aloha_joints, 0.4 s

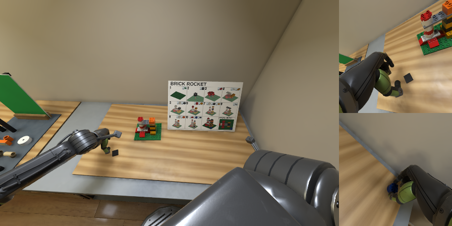R joints -46 5 46 129 -2 -90 83, 49 -520 36, 3 0 -100, -41 -91 -1, 16, tips 15 24 124, 15 67 126, 7 43 74, -10 40 66, -21 39 60. L joints 69 29 -90 98 36 -65 67, 518 46 107, -1 0 -100, -97 24 1, 27, tips 16 -17 106, 16 -76 107, 7 -43 74, -10 -40 66, -21 -39 59. Torso joints 443. Base. Head -31 46. Camera 89 -43 663, 59 -36 -72, -52 -86 0
[1.196, 0.499, -1.564, 1.713, 0.635, -1.133, 1.161, 0.28, 0.016, -0.017, 0.106, 0.016, -0.076, 0.107, 0.007, -0.043, 0.074, -0.010, -0.040, 0.066, -0.021, -0.039, 0.059, -0.795, 0.088, 0.807, 2.259, -0.035, -1.570, 1.447, 0.17, 0.015, 0.024, 0.124, 0.015, 0.067, 0.126, 0.007, 0.043, 0.074, -0.010, 0.040, 0.066, -0.021, 0.039, 0.060, 0.443, 0.000, 0.000, 0.000, -0.545, 0.801]

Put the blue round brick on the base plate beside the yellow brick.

[1.198, 0.500, -1.564, 1.714, 0.637, -1.134, 1.161, 0.29, 0.015, -0.017, 0.107, 0.016, -0.076, 0.107, 0.007, -0.043, 0.074, -0.010, -0.041, 0.066, -0.021, -0.039, 0.059, -0.786, 0.132, 0.743, 2.413, -0.041, -1.687, 1.398, 0.00, 0.016, 0.043, 0.119, 0.017, 0.048, 0.119, 0.007, 0.043, 0.069, -0.010, 0.040, 0.061, -0.020, 0.039, 0.054, 0.442, 0.000, 0.000, 0.000, -0.542, 0.801]
